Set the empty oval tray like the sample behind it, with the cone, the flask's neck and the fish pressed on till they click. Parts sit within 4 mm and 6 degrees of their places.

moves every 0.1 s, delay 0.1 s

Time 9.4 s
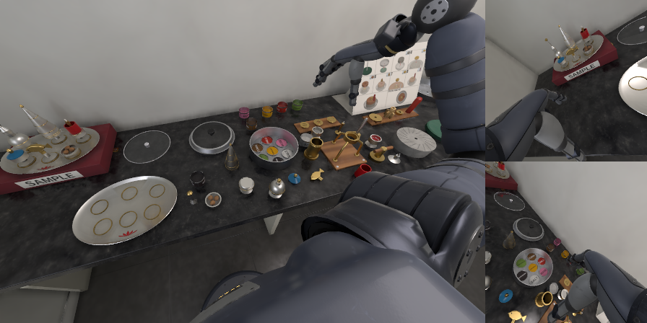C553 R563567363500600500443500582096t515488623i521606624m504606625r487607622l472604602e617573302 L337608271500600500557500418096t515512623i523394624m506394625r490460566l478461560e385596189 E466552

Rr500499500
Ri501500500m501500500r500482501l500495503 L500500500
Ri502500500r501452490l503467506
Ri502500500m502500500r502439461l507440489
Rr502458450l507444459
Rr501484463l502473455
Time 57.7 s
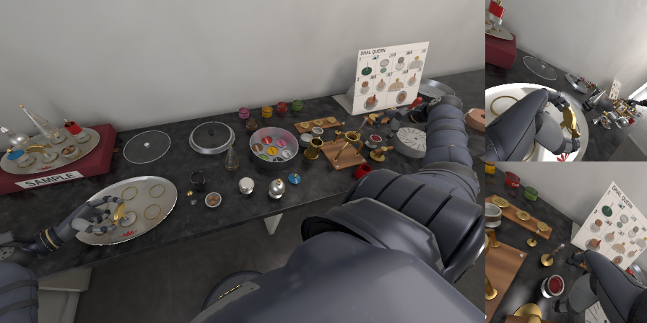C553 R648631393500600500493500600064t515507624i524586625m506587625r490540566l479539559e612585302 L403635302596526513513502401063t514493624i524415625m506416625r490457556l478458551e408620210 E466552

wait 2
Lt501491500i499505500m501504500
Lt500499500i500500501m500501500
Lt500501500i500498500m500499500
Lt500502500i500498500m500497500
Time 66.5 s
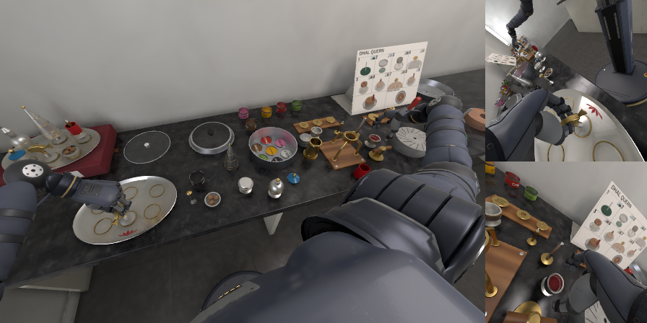C552 R648632394500600501493499600064t515507624i524586625m506587625r490540566l479539559e611585303 L404635305498600502400498492007t515467624i524445624m506445623r491459557l479460552e388597230 E466552

L497504499498500498500
L498499499r500499499l500499499
L498496499499500499500
L499494499
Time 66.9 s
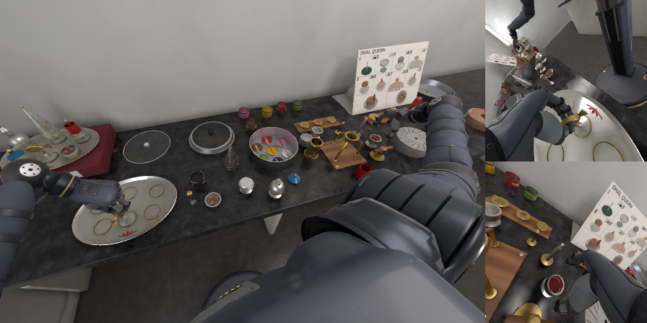C553 R648631393500600500493500600064t515507624i524586625m506587625r490540566l479539559e612585302 L404634303499600500400499492007t515467624i524445624m507445624r490458556l478458551e389597229 E466552

hold
hold
L500499500
hold
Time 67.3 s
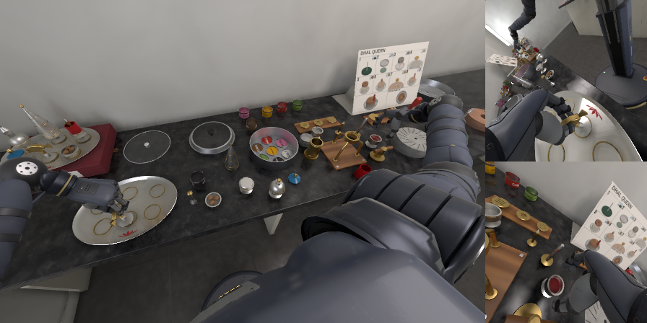C553 R648631393500600500493500600064t515507624i524586625m506587625r490540566l479539559e612585302 L404633303500600500400500492007t515467624i524445624m507445625r490457556l478458551e389597229 E466552

hold
hold
hold
L500500500500497500500
L500500500500492500500
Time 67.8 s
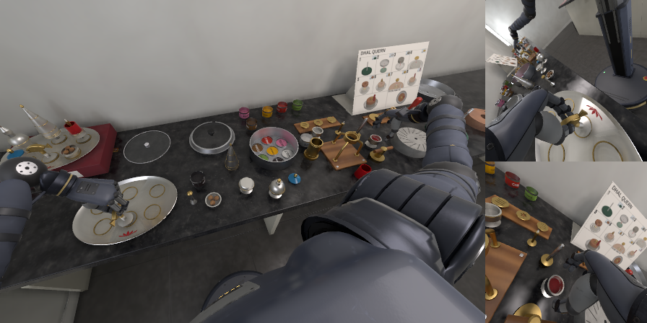C553 R648631393500600500493500600064t515507624i524586625m506587625r490540566l479539559e612585302 L404633303500600500400500492007t515467624i524445624m507445625r490457556l478458551e389597229 E466552

L500500500500486500500
L500500499501480500500
L500499499501474500500
L500500499500469500500
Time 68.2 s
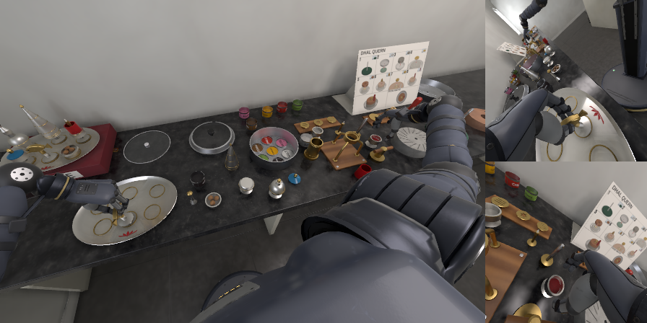C553 R648631393500600500493500600064t515507624i524586625m506587625r490540566l479539559e612585302 L404633304500600500404500473007t515467624i524445624m507445625r490457556l478458551e389599224 E466552

L500500500500465500500
L500500500500463500500
L500499500501461499500
L500499500501460499500
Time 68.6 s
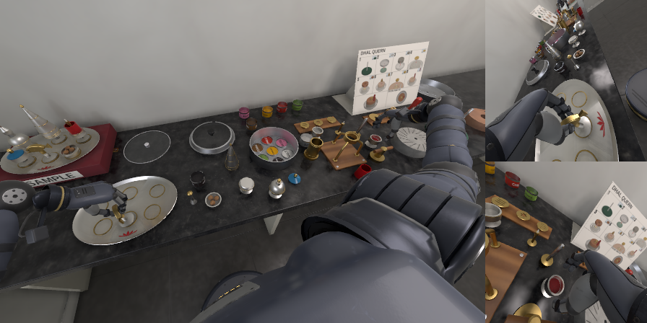C553 R648631393500600500493500600064t515507624i524586625m506587625r490540566l479539559e612585302 L404633304499600499429499430007t515467624i524445624m507445625r490457556l478458551e389603213 E466552

L500500499500460500500
L501500500500462500500m497523486
R500500500 L500500500500464500500
L500499500500467500500
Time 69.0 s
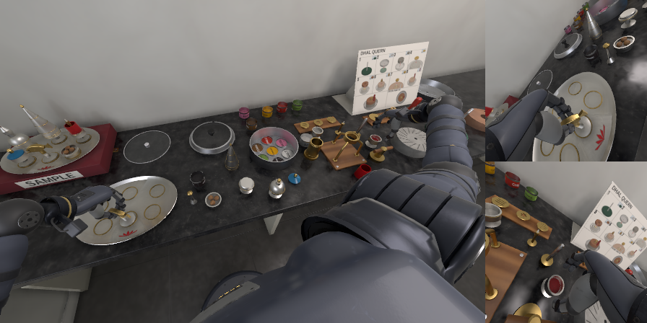C553 R648631393500600500493500600064t515507624i524586625m506587625r490540566l479539559e612585302 L404633304500600500479500402007t515467624i524445624m507445625r490457556l478458551e391607205 E466552

L500499500500471500500
L500500500500476500500
L500500500500483500500
L500500500500490500500
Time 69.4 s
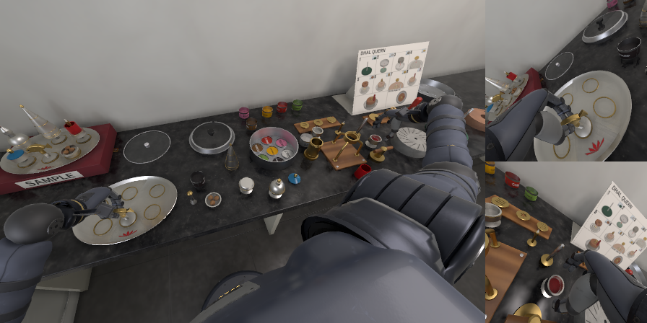C553 R648631393500600500493500600064t515507624i524586625m506587625r490540566l479539559e612585302 L404633303500600500526500403007t515467624i524445624m507445625r490457556l478458551e397613206 E466552

L500500500500495500500
hold
hold
hold
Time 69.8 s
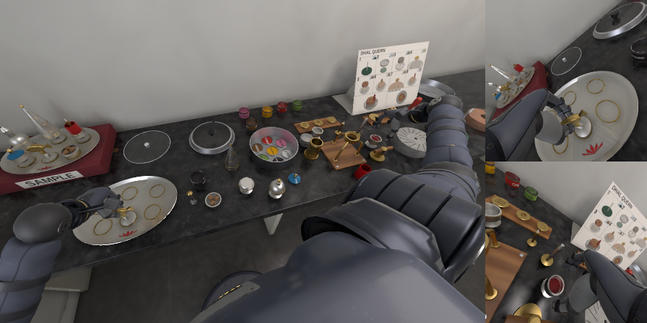C553 R648631393500600500493500600064t515507624i524586625m506587625r490540566l479539559e612585302 L404633304500600500532500405007t515467624i524445624m507445625r490457556l478458551e398613206 E466552

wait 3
L500500500500499501500
L500500500500498503500
L500500500500498503500
L500500500501499503500
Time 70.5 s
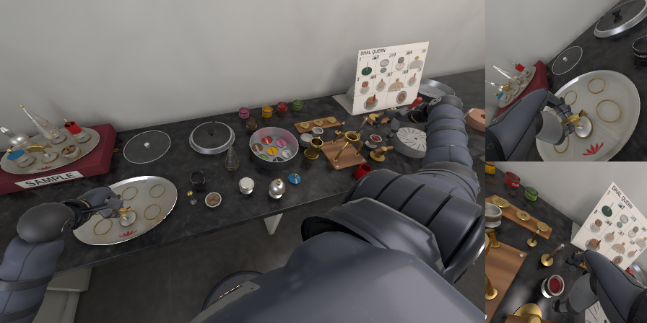C553 R648631393500600500493500600064t515507624i524586625m506587625r490540566l479539559e612585302 L404633304497600500534501406007t515467624i524445624m507445625r490457556l478458551e398613207 E466552

L500502500501499502500
L500504499
hold
L500501500
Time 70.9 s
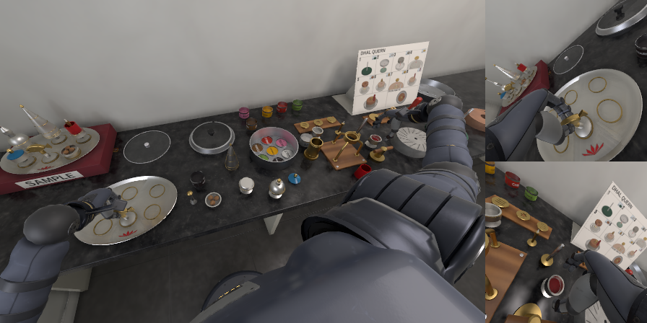C553 R648631393500600500493500600064t515507624i524586625m506587625r490540566l479539559e612585302 L404634304495600501535503406007t515467624i524445624m507445625r490457556l478458551e399614206 E466552

Li495520490m497523485
hold
hold
hold
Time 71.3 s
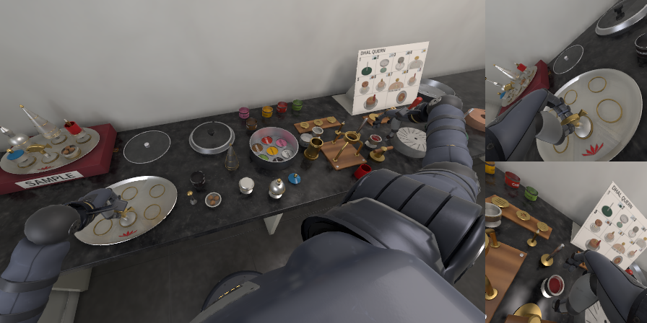C553 R648631393500600500493500600064t515507624i524586625m506587625r490540566l479539559e612585302 L404634304495600501535503406007t515467624i523444624m507445624r490457556l478458551e399614206 E466552

hold
R499506500i500499500m500499500
R499513501
R500518501
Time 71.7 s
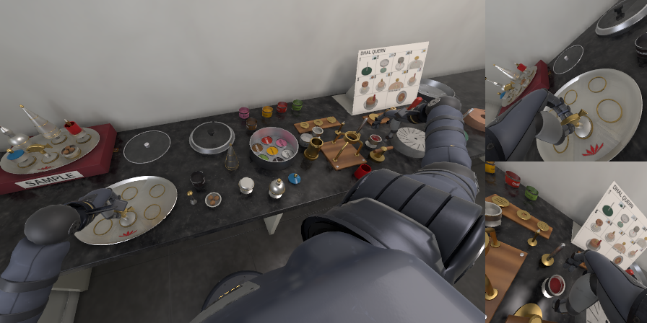C553 R648633393500600500493500600064t515507624i524586625m506586625r490540566l479539559e612585302 L404634304495600501535503406007t515467624i523444624m506445624r490457556l478458551e399614206 E466552

R500519501
R500516499
R500511499
hold
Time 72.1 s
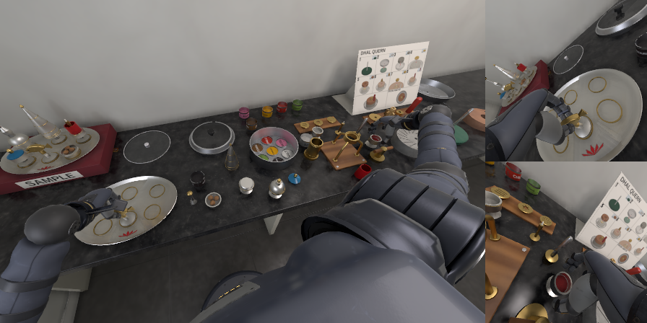C553 R648640394500600500493500600063t515507624i524586625m506586625r490540566l479539559e610587303 L404634304495600501535503406007t515467624i523444624m506445624r490457556l478458551e399614206 E466552

hold
R500500500
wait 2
Re498502502
Re493507505
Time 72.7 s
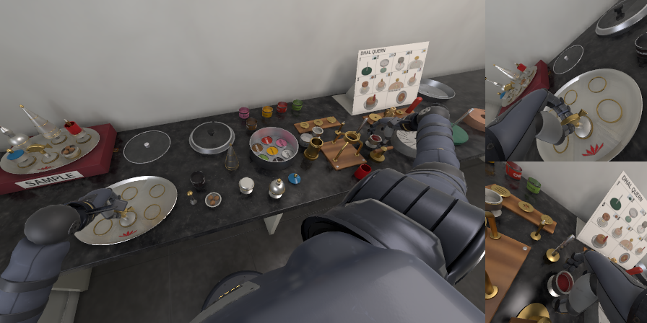C553 R648641394500600500493500600063t515507624i524586625m506586625r490540566l479539559e610588304 L404634304495600501535503406007t515467624i523444624m506445624r490457556l478458551e399614206 E466552

Re489511508
Re488511509
Re488509510
hold
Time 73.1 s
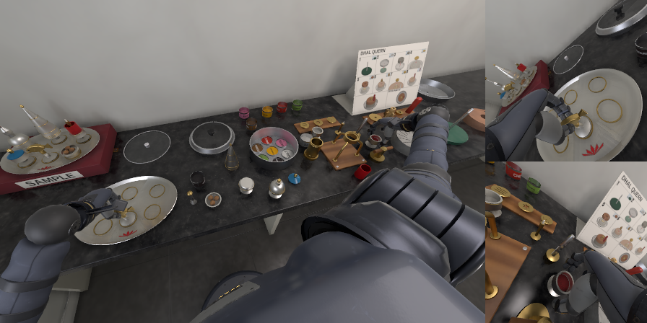C553 R648641394500600500493500600063t515507624i524586625m506586625r490540566l479539559e606592306 L404634304495600501535503406007t515467624i523444624m506445624r490457556l478458551e399614206 E466552

hold
hold
hold
hold
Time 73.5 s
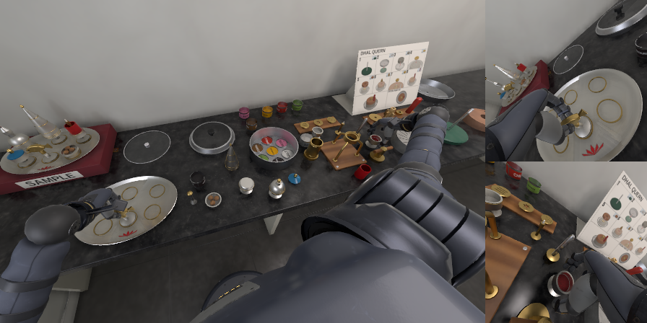C553 R648641394500600500493500600063t515507624i524586625m506586625r490540566l479539559e604593308 L404634304495600501535503406007t515467624i523444624m506445624r490457556l478458551e399614206 E466552

Rt500505500i500495500m500495500 Lt504466484i498515494m498517490
Lt501489497i499504499m499505498
Rt500505500i500495500m500495500 Lt500501500i499499500m500499500
Rt500504500i500495500m500495500 Lt500502500i499498500m499498500
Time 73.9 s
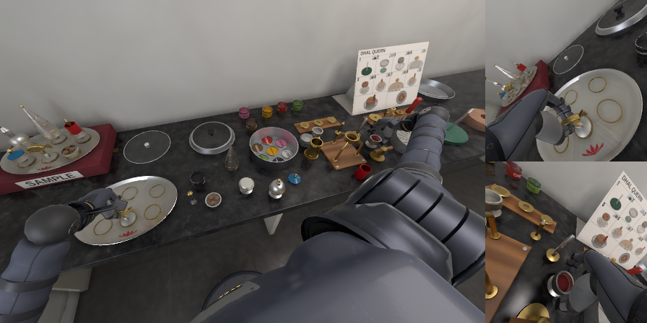C553 R648641394500600500493500600055t515511624i524581625m506581626r490540566l479539559e604593308 L404634304495600501535503406009t515468624i524444625m507444625r490457556l478458551e399614206 E466552

Rt500504500i500495500m500495500 Lt500502499i500497499m500497499
Rt500504500i500495500m500495500 Lt500503500i500496500m500495500
Rt500504500i500495500m500495500 Lt500511500i500486501m500487501r500502503l500500503
Rt500504500i500495500m500495500 Lt500517500i500479501m500480501r500502506l501502505
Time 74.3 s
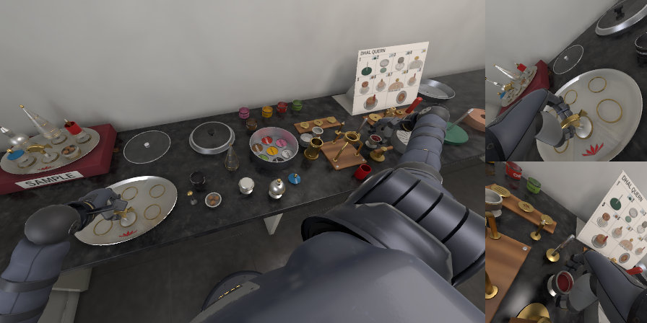C553 R648641394500600500493500600044t515516624i524575626m506575626r490540566l479539559e604593308 L404634304495600501535503406018t515472624i523439625m507439625r490458556l478458551e399614206 E466552

Rt499500500i500498500m500494500 Lt500521500i500474500m500475500r500502505l501502506
Rt500503499m500499499 Lt500518500i500481500m500479500l500501503
Rt500508499i500497499m500498499r500501499l500500499 Lr500500502l500500502
Rt501513498i499495499m500497498r500500497l500500497 Li501496500r500500502l500500502
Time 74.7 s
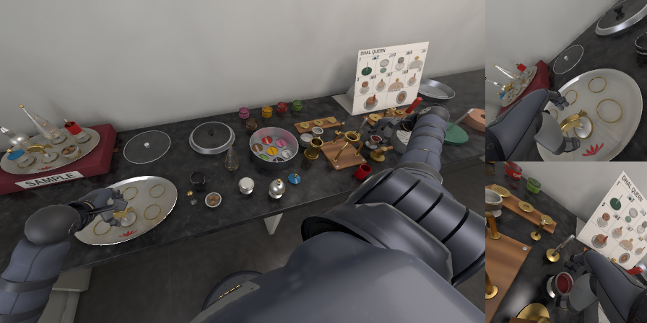C553 R648641394500600500493500600042t515516624i524573626m506573626r490540566l479539559e604593308 L404634304495600501535503406069t515495624i523411626m507411625r490460562l478460557e399614206 E466552

Ri499494499m500495499 Lr500500502
Rt501512498i499493499m500494498r500500497l501500497 Lr500500502
R500497500r500500497 Lr500500502l500501501
R500488500r500500497l501501498e499500501
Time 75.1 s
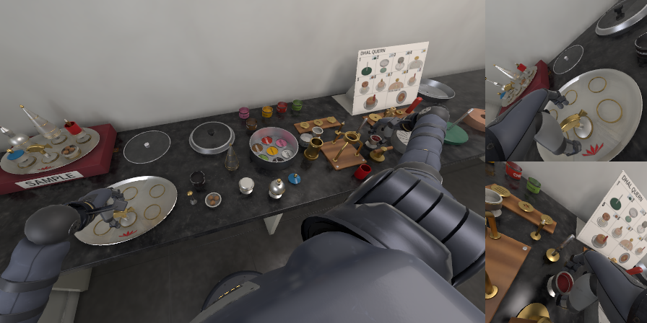C553 R648641394500600500493500600040t515518624i524573625m506573625r490540562l479539556e604593308 L404634304495600501535503406075t515498624i524409625m507409625r490460565l478460559e399614206 E466552

R500475500r500500497l500500498
R499461500500499500500 Ll501500500
R500450500r500501497l500500498
R500445500500498500500
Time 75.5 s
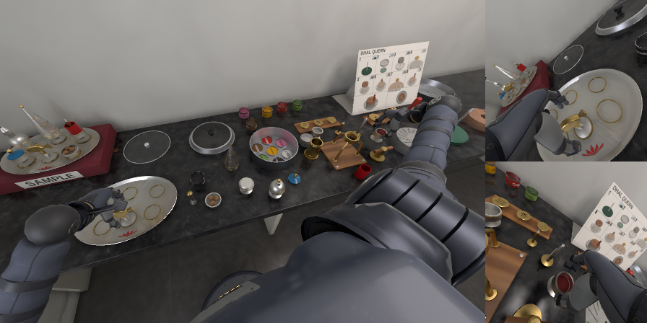C553 R648626394500600500492500600040t515518624i524573625m506572625r491540558l479540553e606590308 L404634304495600501535503406075t515498624i524409625m507409625r490460566l479461559e399614206 E466552

R497446501 L499497499
R484454505499497500500r499501499l500501499 L499489497
R471465509499496500500 L496481493500499500500
R458481513500495501500 L488479480500497500500
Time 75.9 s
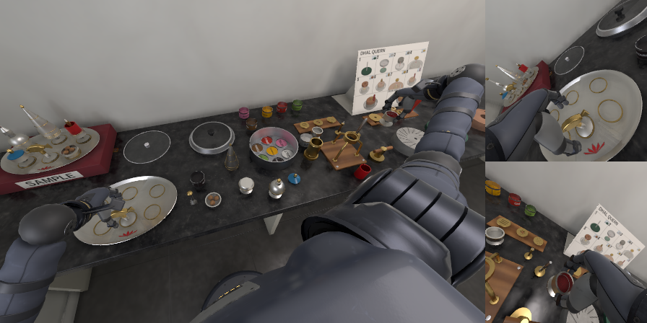C553 R642606396501600500488500599040t515518624i524573625m506572625r490541557l479541552e608584310 L403630302495600501535503407075t515498624i524409625m507409625r490460566l479461559e398613206 E466552

R450494515500495501500r500502499l500501499 L480481466499495499500
R446499515500495500500 L476487456499494499500
R446499515500495500500 L474493453500494499500
R447500515500495501500 L474497452500494499500
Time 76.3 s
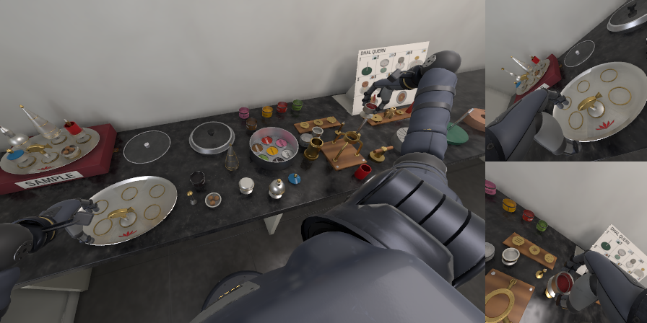C553 R622605401501600500481501598040t515518624i524573625m506572625r490543556l478542551e605588311 L395624288496600500542502409075t515498624i524409625m507409625r490460566l479461559e394609195 E466552

R447500516501495501500 L474499452500494499500
R447500516501495501500 L474500452500494499500
R448500516500495501500 L474500452500493499500
R449499516500496500500 L474500454499494499500e509468449
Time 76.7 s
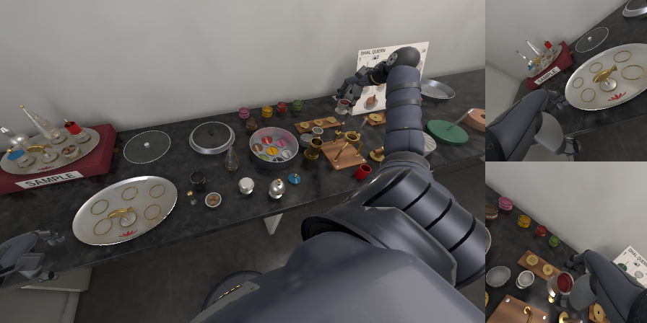C553 R596605409500600499473501596040t515518624i524573625m506572625r490543556l478542551e599591316 L383623264497600501552502414075t515498624i524409625m507409625r490460566l479461559e393594164 E466552

R449499516501496500500 L475500455499494499500e519481455
R449500516501495501500 L474500454500494499500e529495462
R448500515500495501500 L474500453500494499500
R447499512500495501500 L474500453499493499500
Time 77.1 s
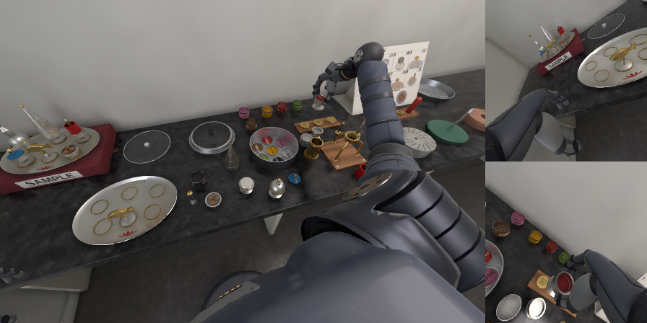C553 R574605415500600500467501594040t515518624i524573625m506572625r490543556l478542551e592590323 L372623245499600501558501419075t515498624i524409625m507409625r490460566l479461559e405590147 E466552

R445499508500495500500 L476500457499494499500
R445500503501494500500 L481501467499496500500
R445500498501494501500 L487501478499497500500
R445500495500494501500 L494500489
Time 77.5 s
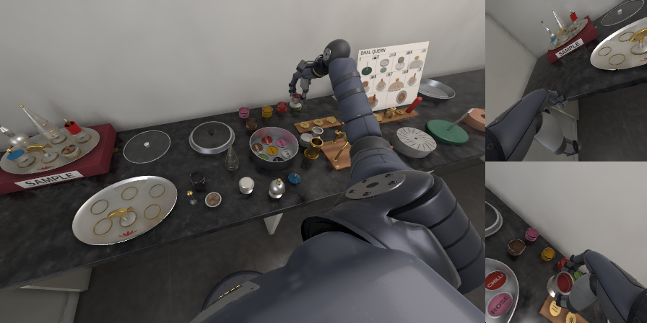C553 R553604417500600500460500592040t515518624i524573625m506572625r490543556l478542551e585591328 L365623231500600500563500423075t515498624i524409625m507409625r490460566l479461559e414592142 E466552

R445500494500494500500
R445500494500494500500
R445499494500494501500
R445499495500494501500
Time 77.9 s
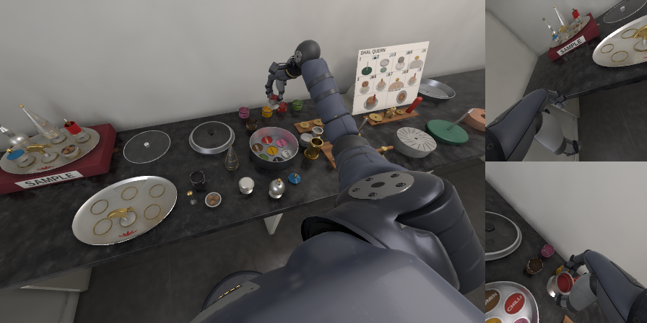C553 R529605414500600500452500588040t515518624i524573625m506572625r490543556l478542551e575594331 L364623229500600500564500423075t515498624i524409625m507409625r490460566l479461559e415592141 E466552

R445499494500494500500
R445500494500494500500
R446500494500494500500
R447500490500495501500
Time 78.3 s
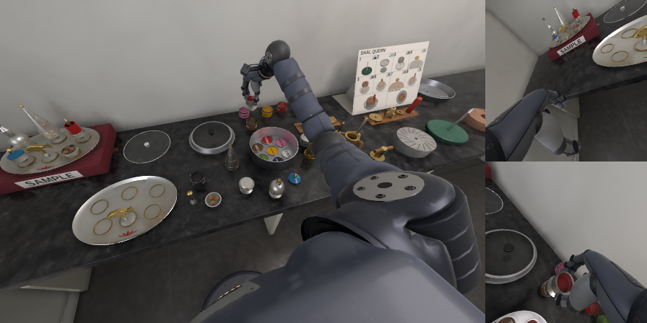C553 R506605412500600500444500583040t515518624i524573625m506572625r490543556l478542551e562594335 L364623229500600500564500423075t515498624i524409625m507409625r490460566l479461559e415592141 E466552

R448499485500495501500
R450499478501494500500
R452499472501494500500
R454499469500494501500
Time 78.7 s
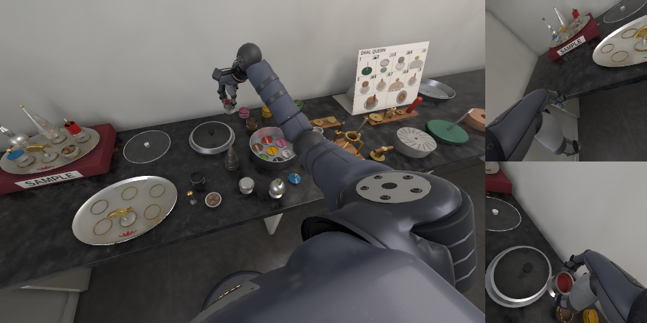C553 R484605404500600500437500578040t515518624i524573625m506572625r490543556l478542551e549595337 L364623229500600500564500423075t515498624i524409625m507409625r490460566l479461559e415592141 E466552

R454499469500494500500
R454500470500494500500
R454500470500494500500
R454500469499494500500
